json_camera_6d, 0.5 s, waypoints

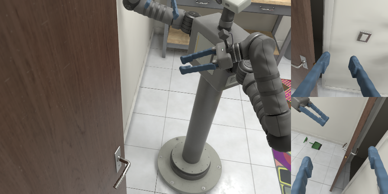R 71 -371 1090, -9 91 -40, -91 -24 -34, 124. L 142 -117 923, -91 18 38, 15 -71 69, 43. Camera 1936, 3 -71 -71
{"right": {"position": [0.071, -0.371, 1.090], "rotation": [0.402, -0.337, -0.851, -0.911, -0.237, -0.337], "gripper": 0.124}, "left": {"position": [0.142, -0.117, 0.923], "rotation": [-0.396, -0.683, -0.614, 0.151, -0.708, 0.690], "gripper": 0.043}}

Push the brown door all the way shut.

{"right": {"position": [0.071, -0.371, 1.090], "rotation": [0.402, -0.337, -0.851, -0.911, -0.237, -0.337], "gripper": 0.124}, "left": {"position": [0.066, 0.002, 0.900], "rotation": [-0.527, -0.634, -0.566, 0.094, -0.706, 0.702], "gripper": 0.000}}
